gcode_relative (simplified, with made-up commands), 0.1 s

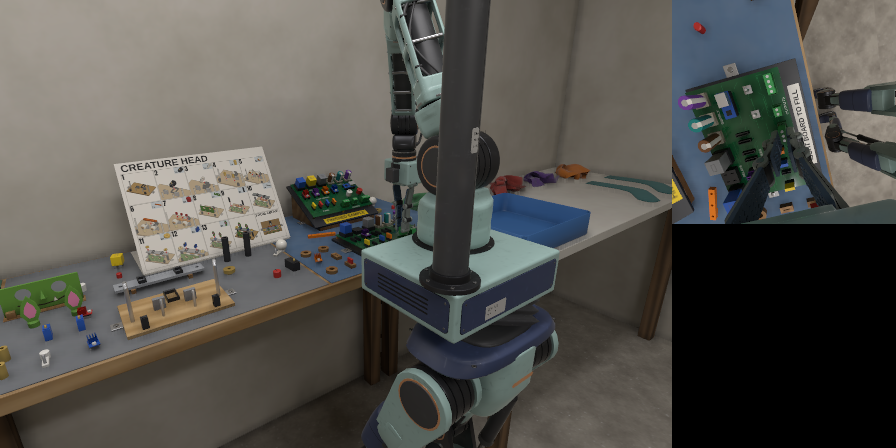R 351 -176 67, 0 0 -100, -100 1 0, 10. Base. Camera -444 580 448, 79 -53 -33, -56 -82 -3

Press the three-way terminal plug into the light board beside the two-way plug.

G91 G1 X-0.1 Y0.3 Z-3.2 A0.0 B0.0 C0.0 S0.0
